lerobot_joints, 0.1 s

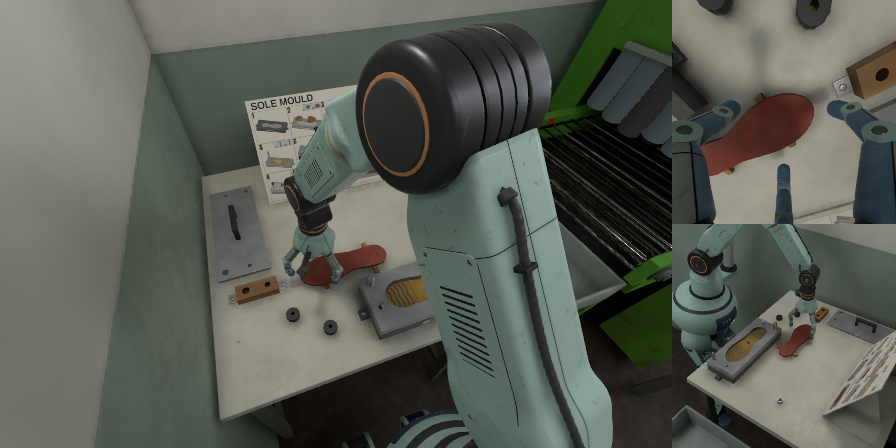R joints -13 27 110 -3 35 -15, 439 103 900, 1 0 -100, 87 49 1, 108, tips 0 -62 146, 53 31 147, -54 31 146. Torso joints 279. Base. Head -19 50. Camera 45 185 1526, 61 -21 -76, -32 -95 0
{"j1.pos": -12.8, "j2.pos": 27.0, "j3.pos": 110.5, "j4.pos": -3.0, "j5.pos": 34.6, "j6.pos": -14.5, "grip.pos": 76, "thumb_x.pos": 0.0, "thumb_y.pos": -62.0, "thumb_z.pos": 146.4, "index_x.pos": 53.5, "index_y.pos": 31.0, "index_z.pos": 146.5, "middle_x.pos": -53.5, "middle_y.pos": 30.6, "middle_z.pos": 146.5, "t1.pos": 279.3, "forward.pos": 0.0, "left.pos": 0.0, "turn_left.pos": 0.0, "pan.pos": -18.6, "tilt.pos": 49.8}

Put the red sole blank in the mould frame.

{"j1.pos": -12.7, "j2.pos": 27.5, "j3.pos": 110.5, "j4.pos": -3.0, "j5.pos": 34.0, "j6.pos": -14.6, "grip.pos": 76, "thumb_x.pos": 0.0, "thumb_y.pos": -61.9, "thumb_z.pos": 146.2, "index_x.pos": 53.7, "index_y.pos": 31.2, "index_z.pos": 146.5, "middle_x.pos": -53.9, "middle_y.pos": 30.7, "middle_z.pos": 146.5, "t1.pos": 279.3, "forward.pos": 0.0, "left.pos": 0.0, "turn_left.pos": 0.0, "pan.pos": -18.6, "tilt.pos": 49.8}
